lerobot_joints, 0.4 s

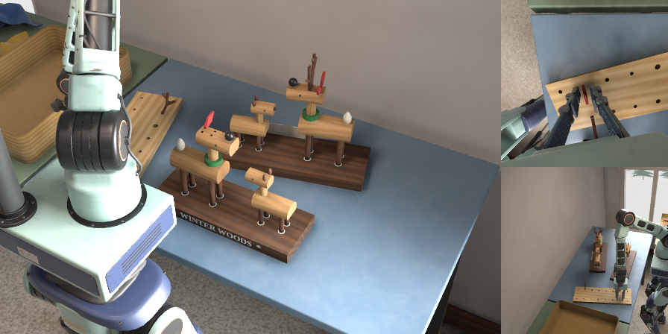R joints -29 49 23 125 -68 17 6, 274 295 44, 1 4 -100, 97 26 2, 23. Torso joints 424. Base. Camera -602 -708 1208, 63 38 -68, 51 -86 -2
{"j1.pos": -28.6, "j2.pos": 49.4, "j3.pos": 23.1, "j4.pos": 124.6, "j5.pos": -68.5, "j6.pos": 17.3, "j7.pos": 6.1, "grip.pos": 17, "t1.pos": 424.1, "forward.pos": 0.0, "left.pos": 0.0, "turn_left.pos": 0.0}

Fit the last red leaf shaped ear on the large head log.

{"j1.pos": -28.6, "j2.pos": 49.4, "j3.pos": 23.0, "j4.pos": 124.6, "j5.pos": -68.8, "j6.pos": 17.2, "j7.pos": 5.8, "grip.pos": 0, "t1.pos": 424.1, "forward.pos": -0.1, "left.pos": 0.1, "turn_left.pos": 0.0}
